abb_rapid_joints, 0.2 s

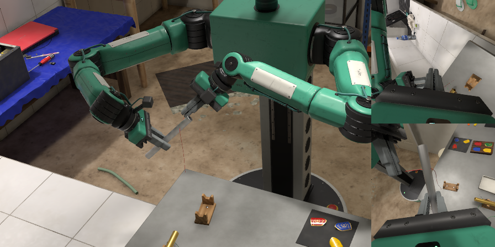R joints 88 40 -78 89 -52 91 -69, 564 -124 227, -40 52 -76, 83 55 -7, 17. L joints 93 24 -80 128 -118 63 -53, 454 -105 264, 38 -66 -65, -9 67 -74, 2. Torso joints 565. Camera 1620 599 1210, -69 -42 -59, -45 89 -11
T_ROB_R: MoveAbsJ [88.4,40.1,-78.5,89.5,-51.7,90.5,-68.8], vmax, fine, tool0;
T_ROB_R: g_MoveTo 17.1;
T_ROB_L: MoveAbsJ [93.2,23.7,-79.7,127.5,-117.9,63.0,-53.2], vmax, fine, tool0;
T_ROB_L: g_MoveTo 1.9;
Set_torso [565.1];

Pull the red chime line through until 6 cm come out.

T_ROB_R: MoveAbsJ [88.5,40.0,-78.5,89.7,-52.3,90.4,-69.3], vmax, fine, tool0;
T_ROB_R: g_MoveTo 0.0;
T_ROB_L: MoveAbsJ [94.6,25.6,-78.3,129.9,-115.3,64.1,-53.1], vmax, fine, tool0;
T_ROB_L: g_MoveTo 29.1;
